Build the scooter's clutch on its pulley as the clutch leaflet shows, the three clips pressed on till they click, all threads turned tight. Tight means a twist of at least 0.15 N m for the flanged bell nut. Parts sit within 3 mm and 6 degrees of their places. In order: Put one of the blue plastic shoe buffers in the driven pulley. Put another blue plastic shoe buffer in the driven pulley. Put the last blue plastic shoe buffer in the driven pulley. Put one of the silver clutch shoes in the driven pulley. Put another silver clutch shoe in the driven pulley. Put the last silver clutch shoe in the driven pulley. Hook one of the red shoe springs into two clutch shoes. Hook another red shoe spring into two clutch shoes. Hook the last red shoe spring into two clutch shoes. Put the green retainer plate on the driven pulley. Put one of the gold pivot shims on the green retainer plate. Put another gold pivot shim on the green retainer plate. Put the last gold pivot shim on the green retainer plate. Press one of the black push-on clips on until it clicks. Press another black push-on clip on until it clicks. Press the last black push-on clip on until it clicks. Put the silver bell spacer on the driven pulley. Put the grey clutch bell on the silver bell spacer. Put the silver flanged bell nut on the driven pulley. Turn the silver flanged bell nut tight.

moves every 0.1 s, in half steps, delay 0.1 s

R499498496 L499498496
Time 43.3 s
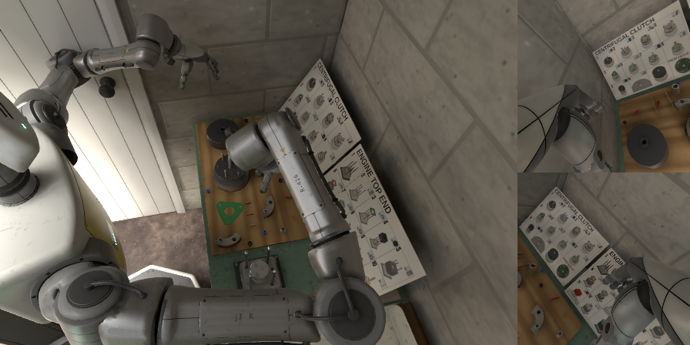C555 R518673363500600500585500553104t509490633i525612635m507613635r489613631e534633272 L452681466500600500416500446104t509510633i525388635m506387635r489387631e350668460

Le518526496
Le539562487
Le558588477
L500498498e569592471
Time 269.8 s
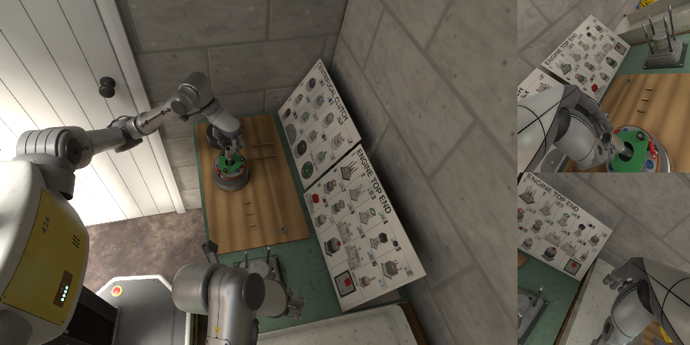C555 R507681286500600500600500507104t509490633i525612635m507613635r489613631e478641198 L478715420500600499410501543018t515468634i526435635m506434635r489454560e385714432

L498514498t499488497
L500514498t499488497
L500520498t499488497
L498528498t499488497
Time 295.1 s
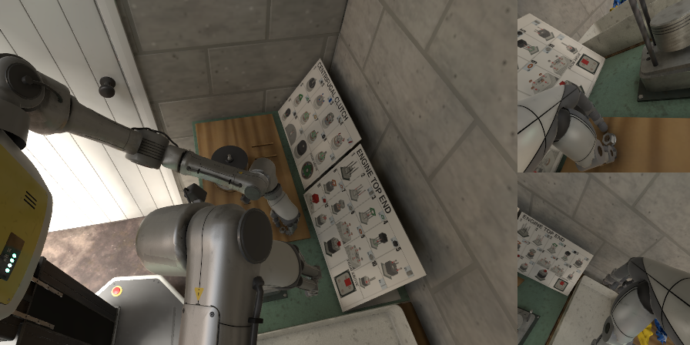C555 R507634286500600500600500507104t509490633i525612635m507613635r489613631e478594198 L525753365503600497424504565014t515471635i516428635m507453581r489456572e421683393

Lt501493500i500504500
hold
Li500504500
Lt501495500i500504500
Lt501495500i500504500
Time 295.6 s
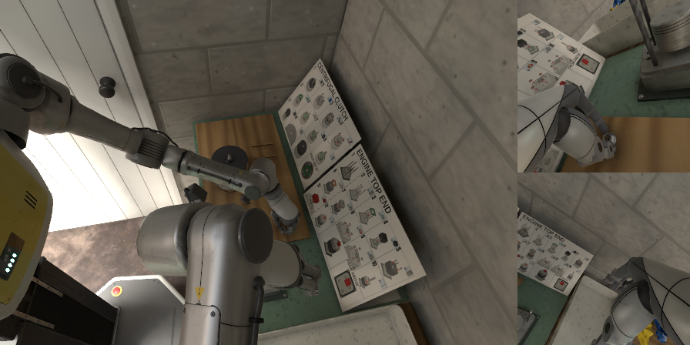C555 R507634286500600500600500507104t509490633i525612635m507613635r489613631e478594198 L525753365503600497424504565006t516465635i517432635m507453581r489456572e421683393

Lt500497500i500502500
Lt501496498i501504498m500500499r500500499
Lt500493497i501507497m500500496r500500497
L498492498t501493497i501507498
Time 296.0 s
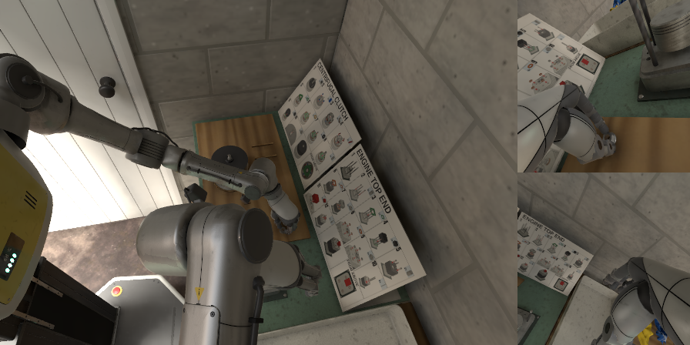C555 R507634286500600500600500507104t509490633i525612635m507613635r489613631e478594198 L525753365503600497424504565004t516463635i517434635m507453580r489456571e421683393

L496482501t501492498m500500496r500500497
L489460511500498500500t501492498m500500497r500500497
L479442525500496500500t500493498i501507498m500500497r500500497
L458436548500488500500t500493498m500500497r500500497
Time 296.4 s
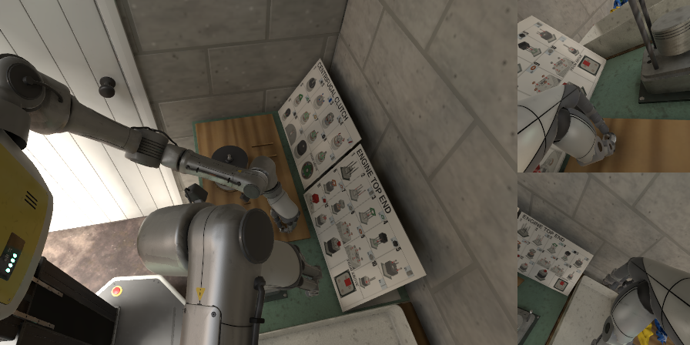C555 R507634286500600500600500507104t509490633i525612635m507613635r489613631e478594198 L524747366503600497423504564003t516462634i517434635m507453575r489456567e418684396

L438442568500478500500
L428448582500470500500t500493498m500500497r500499497
L426450586500466500500
L425452588500466502500e414504521
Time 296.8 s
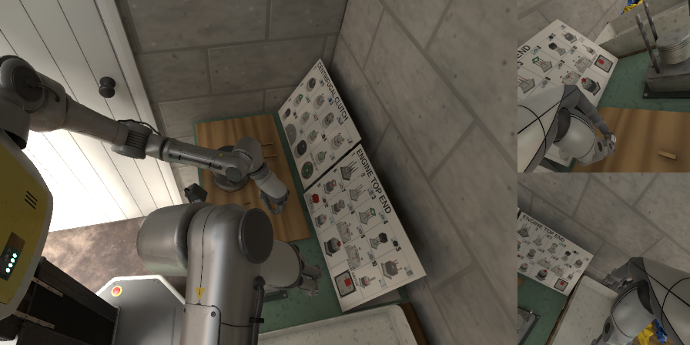C555 R507634286500600500600500507104t509490633i525612635m507613635r489613631e478594198 L512736380504600498414504551003t516462634i517434635m507453572r489456564e400685405

L424452586500468502500t500493498m500499498r500499498
L426452584500476500500
L426452586500484500500
L426452586
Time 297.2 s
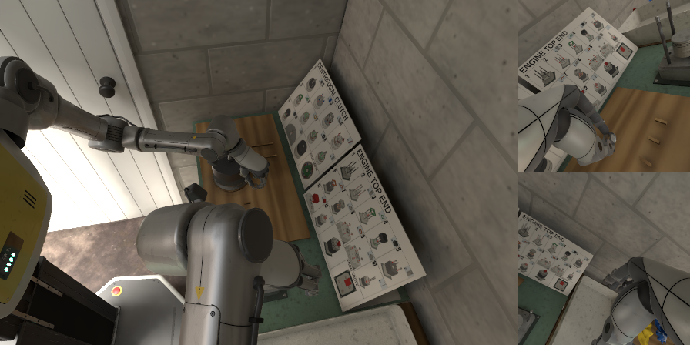C555 R507634286500600500600500507104t509490633i525612635m507613635r489613631e478594198 L497726397505600499406505533004t516462634i517434635m507452570r489454561e383684411

L426454586
L430458582
L437466573t500494498
L454488552t500494498
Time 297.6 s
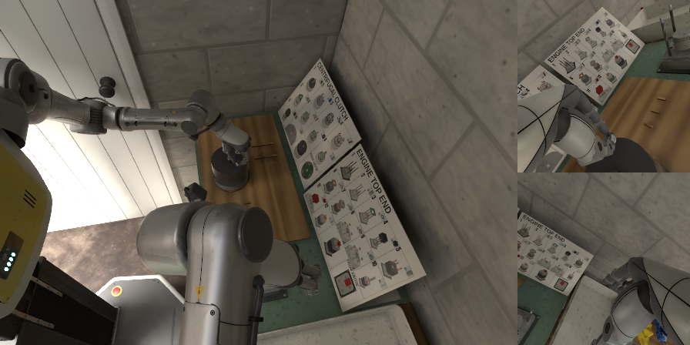C555 R507634286500600500600500507104t509490633i525612635m507613635r489613631e478594198 L483717415505600499405505531004t516462634i517434635m507452570r489454561e369675422

L474510530t500493498
L489514511
Lt500493498
Lt500493498
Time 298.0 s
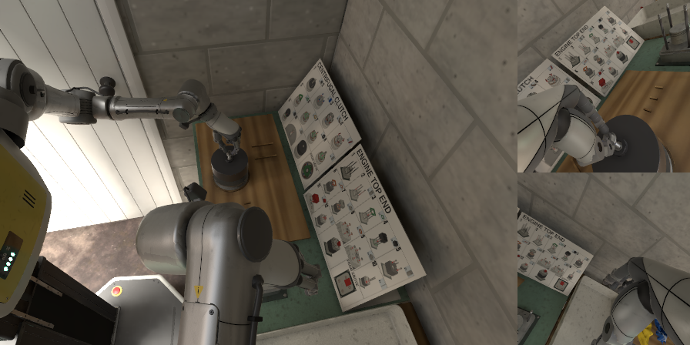C555 R507634286500600500600500507104t509490633i525612635m507613635r489613631e478594198 L478718421504600498405505531004t516463634i517434635m507452570r489454561e366674423

Lt500493498
Lt500493498
Lt500493498
L498498496t500493498
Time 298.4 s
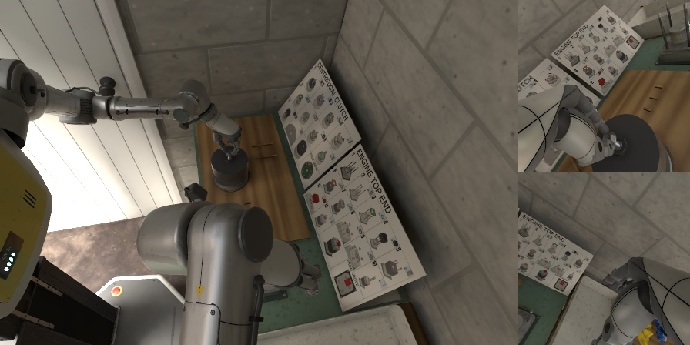C555 R507634286500600500600500507104t509490633i525612635m507613635r489613631e478594198 L478718421504600499405504531004t516463634i517434635m507452570r489454561e366674423

Lt500493499e505506493
Lt500493499
Lt500493498
Lt500493498
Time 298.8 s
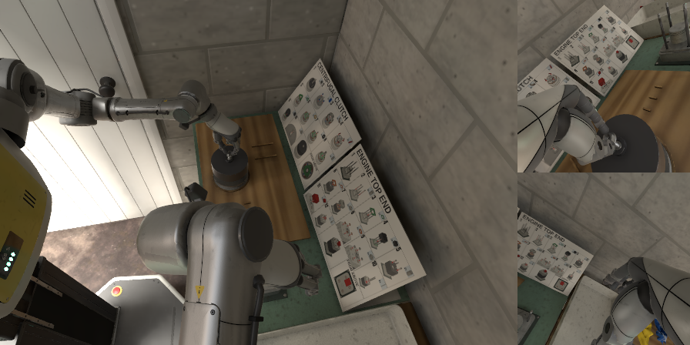C555 R507634286500600500600500507104t509490633i525612635m507613635r489613631e478593198 L478718420504600499405504531004t516463635i517434635m507452570r489454561e366674422

Lt500493498
L496498499t500493498
L496502499t500493498
L496504499t500493498
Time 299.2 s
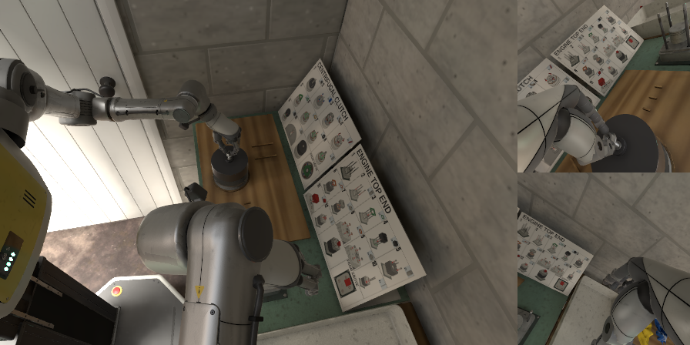C555 R507634286500600500600500507104t509490633i525612635m507613635r489613631e478593198 L478719420504600499405504531004t516463634i517434635m507452570r489454561e366674422

L496506499t500493498
L496506499t500493498
L498508498t500493498
L498510498t500493498
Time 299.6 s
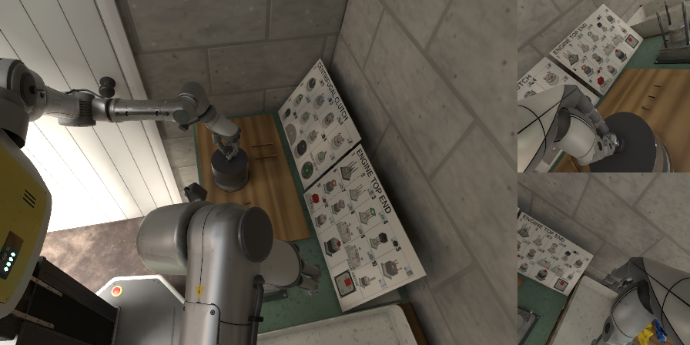C555 R507634286500600500600500507104t509490633i525612635m507613635r489613631e478593198 L477721421504600499405504531004t516463634i517434635m507452570r489454561e365675422

L500510498t500493498
L498508498t500493498
Lt500493498
Lt500493498i501507498
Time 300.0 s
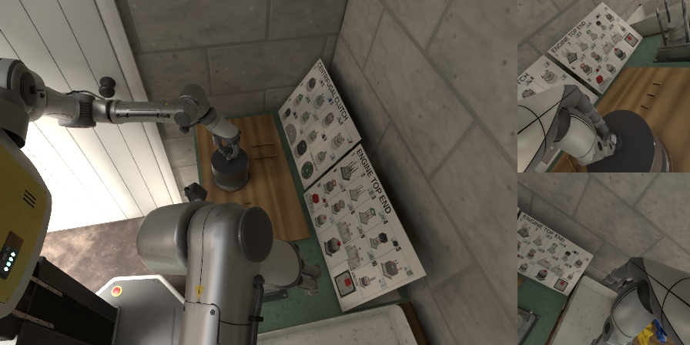C555 R507634286500600500600500507104t509490633i525612635m507613635r489613631e478593198 L477722420504600498405504531004t516463634i517434635m507452570r489454561e365675421

Lt500493498
Lt500493498
L498498498500508500500t500488496i502512496r500500501
L500498498500526500500t501481494i503518494
L500500498500552500500t501481493i503520493m500500499r500499500e535454556
L500500498500582500500t501480493r500499499e562436573
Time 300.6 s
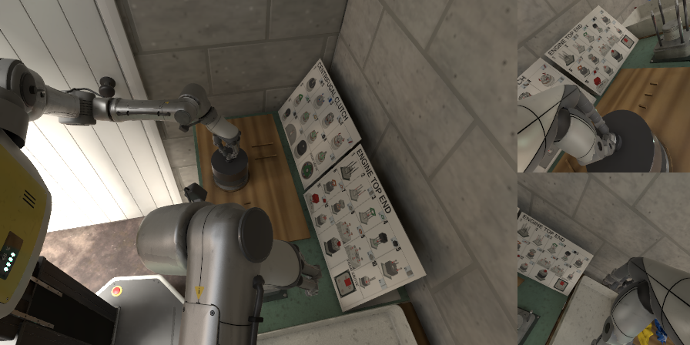C555 R507634286500600500600500507104t509490633i525612635m507613635r489613631e478593198 L477723420504600498409504542003t516463634i517435635m507452569r489454562e368670427

L500500498500602502500t501480493
L500498498500610502500t501480493m500500499r500500499e609446549
L500498498498610500500t501480493
L499498496498610500500t501481493r500500499
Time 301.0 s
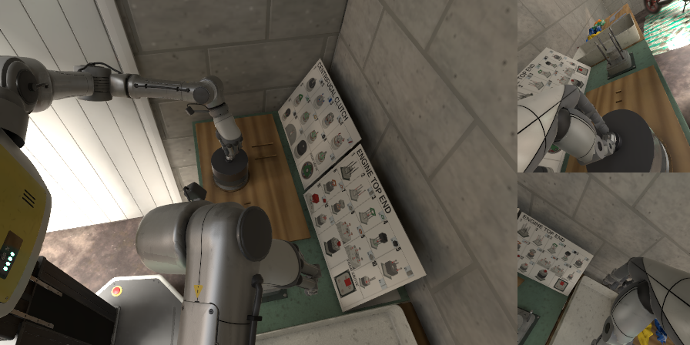C555 R507634286500600500600500507104t509490633i525612635m507613635r489613631e478593198 L478723421502600497458503591003t516462634i517435635m507452568r489454561e386659438

L499498496498602502500t501480493
L499498496500588502500t501480493
L499498496500562502500t501480493i503518493
L498498496500532502500t501480493
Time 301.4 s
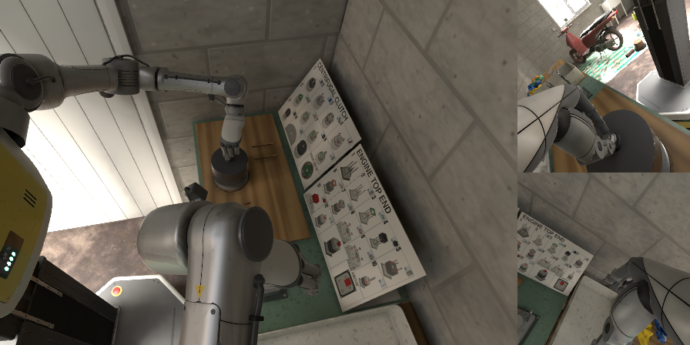C555 R507634286500600500600500507104t509490633i525612635m507613635r489613631e478593198 L478723421500600496523504597003t516463634i517435635m507452568r489453560e404655437

L498498496t501480493
Lt501480493
Lt501480493
L498498496502496500500t500490497i501509497
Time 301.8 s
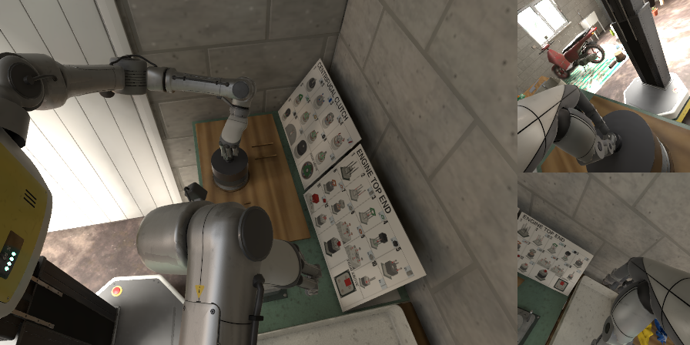C555 R507634286500600500600500507104t509490633i525612635m507613635r489613631e478593198 L478723421498600496531504595003t516463634i517436635m507452568r489453560e406655437

L498498496502492500500t500499500i500500501
L498498496502478500500t500501500i500499500
L498498498502462500500
L498500498504438499500t500500499i500499499
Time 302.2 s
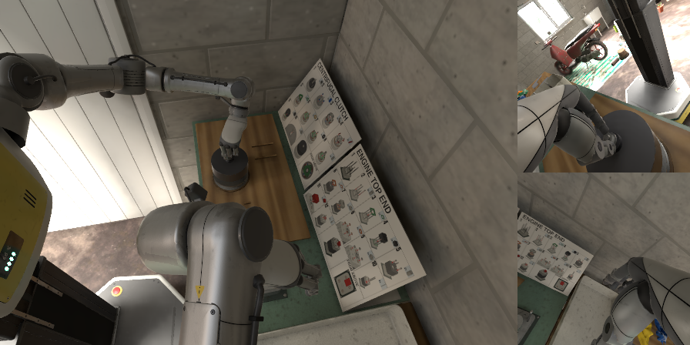C555 R507634286500600500600500507104t509490633i525612635m507613635r489613631e478593197 L478723420499600497521503598006t516465635i517434635m507452568r489453560e402655438

L498500498504412499500i500499500
L496500499504394499500t500503500i500497500
L496498499504388498500i500497500e391534484
L498498498504386498500
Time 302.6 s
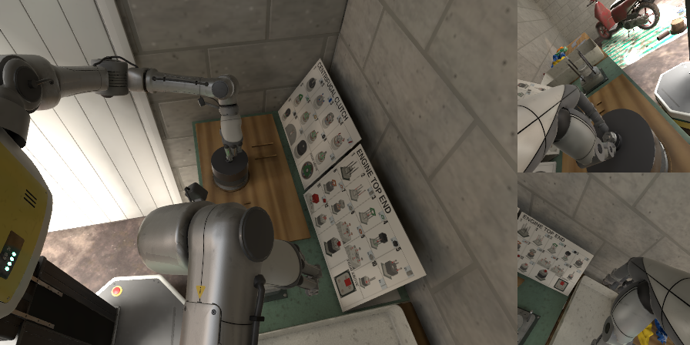C555 R507634286500600500600500507104t509490633i525612635m507613635r489613631e478593197 L478723421499600500459500591009t516467634i517431635m507452568r489453560e383660437

L498498498502386498500m500500502r500501502e410562445
L498498496502386498500t500501500i500501500m500501506r500502505
L498498496502386498500m500500506r500503507e447600384
L500496498502386498500i500501500m500503505r500502507
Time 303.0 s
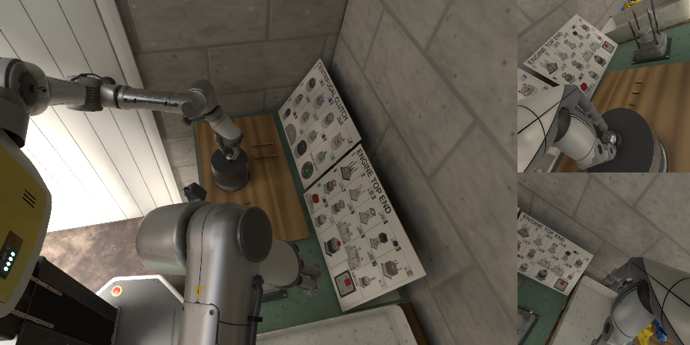C555 R507634286500600500600500507104t509490633i525612635m507613635r489613631e478593197 L477723421499600500406499535011t515468634i517430635m507453572r489455563e367674423

L498498498502386498500i499500500m500502505r500501506
L498498496504386499500e535594330
L498500496504386499500
L497500494502386502500m499499502r500500501e572548372
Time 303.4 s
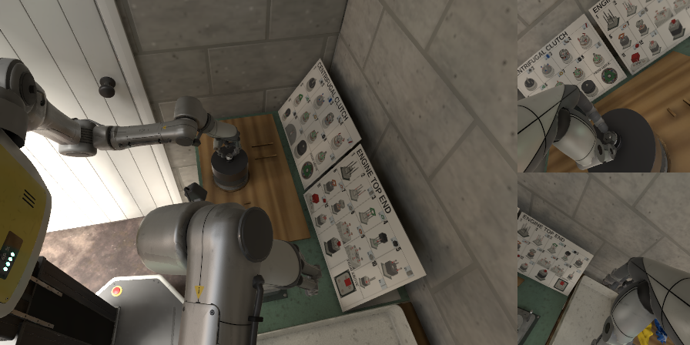C555 R507634286500600500600500507104t509490633i525612635m507613635r489613631e478594198 L477723421500600499410500457010t515469634i516430635m507455577r489457570e372693390

L497500494502386504500e574520432
L498498496504394503500e573506475
L500498498504408501500m500499502e571500491
L498498498502436502500e557498501
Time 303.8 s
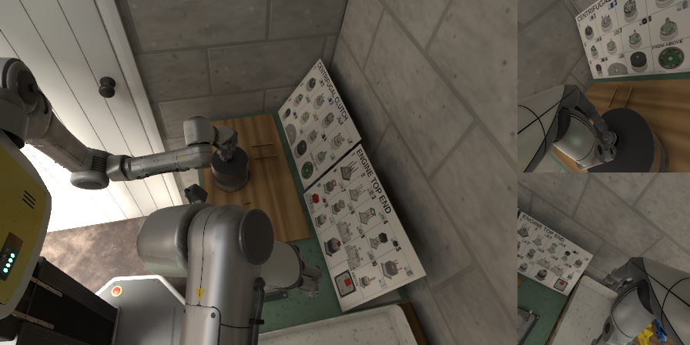C555 R507634286500600500600500507104t509490633i525612635m507613635r489613631e478593198 L477723420501600499464500407010t515469634i516430635m507454579r489457571e385695381

L498498498502468502500
hold
hold
hold
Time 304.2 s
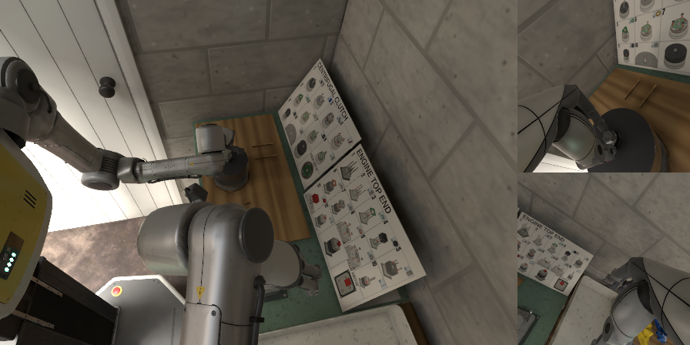C555 R507634286500600500600500507104t509490633i525612635m507613635r489613631e478593198 L477723420500600500485500401011t515469634i516430635m507453580r489457571e388695381

L500498500
hold
L500498502
L500498502
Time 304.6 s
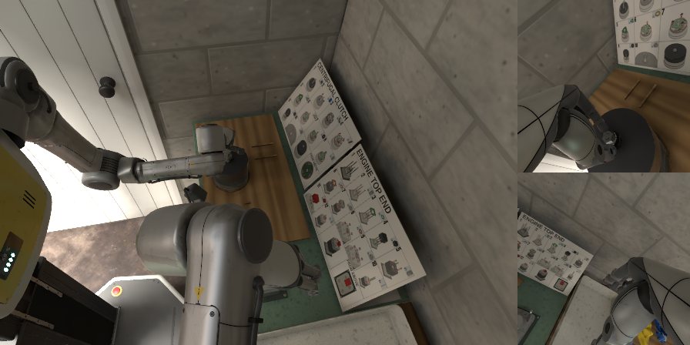C555 R507634286500600500600500507104t509490633i525612635m507613635r489613631e478593198 L477723420500600500484500401011t515469634i516430635m507453580r489457571e389695381

L500498502
hold
hold
L498498498t500498500i500501500
L498498498500502500500t501495500i501504500
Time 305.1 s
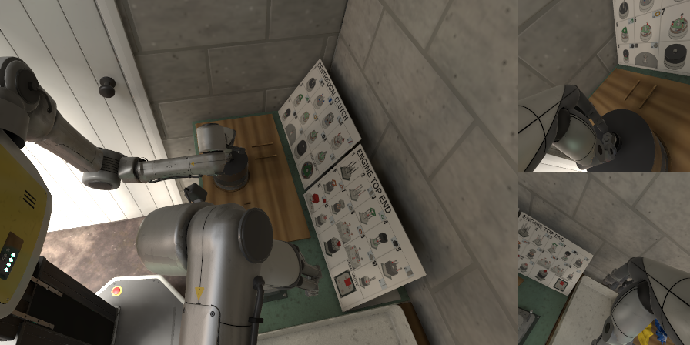C555 R507634286500600500600500507104t509490633i525612635m507613635r489613631e478593198 L478723421500600501484500401010t515468634i516430635m507453580r489457571e389695382

L498498498500506500500t501495500
L496498499500512500500t501495500i500504500
L496498501500520500500t500500499i500504500
L496500501500528500500t500499500i500501500
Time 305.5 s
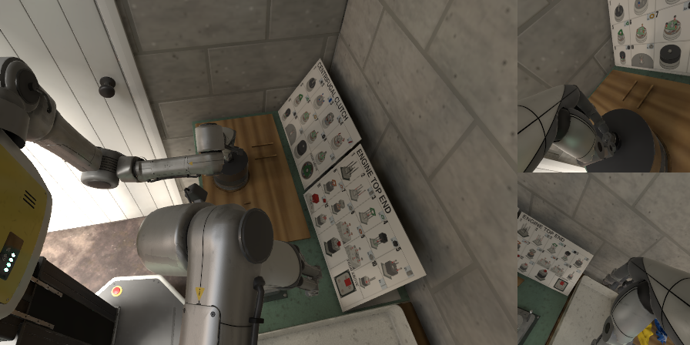C555 R507634286500600500600500507104t509490633i525612635m507613635r489613631e478593198 L477723420500600501476501403005t516465635i517434636m507453580r489457571e386695383

L498500500500542500500t501492498i501507498m500500499r500500499e461490543
L498498500500558500500t501483495i502514495m500500497r500500497
L498500502498582500500t502479493i503519493m500500496
L498498502498604498500t502480493r500500497e422448615
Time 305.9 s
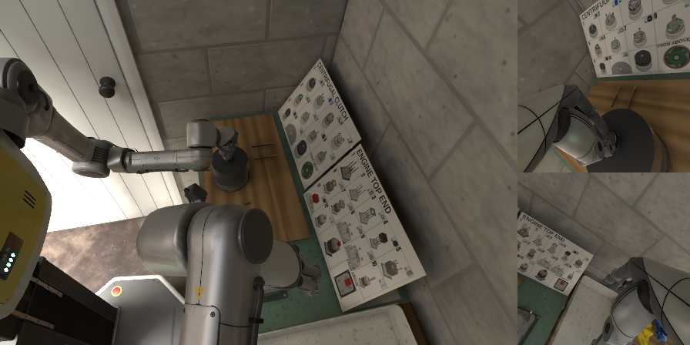C555 R507634286500600500600500507104t509490633i525612635m507613635r489613631e478593198 L478723420499600501440500420003t516463634i517436635m507453578r489457569e376691394

L498498500498616498500t502479493m500500497r500500497
L498498500498616498500t502479492m500500497r500500497
L498498500498616498500t502479492m500500497r500500497
L500498498498616498500t502480493m500500497r500499497
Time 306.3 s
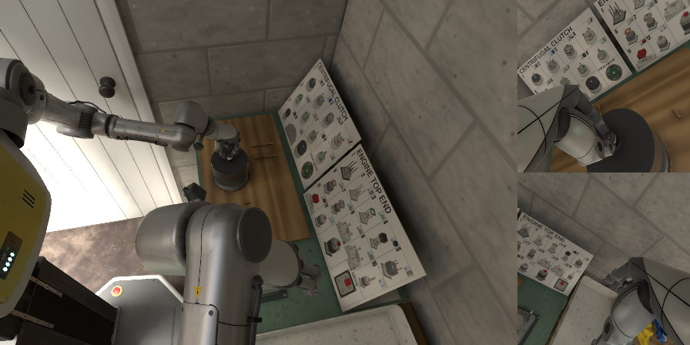C555 R507633286500600500600500507104t509490633i525612635m507613635r489613631e478593198 L478723420499600501401500489003t516463634i517436635m507453574r489457565e365673423

L500500498496614501500t501480493i503518493m500500497r500499497
L498500498496612501500t502480493m500500497r500499497e582340623
L498500500498608502500t502479493m500500497r500499498e599374580
L498500502498606502500t502479493m500500497
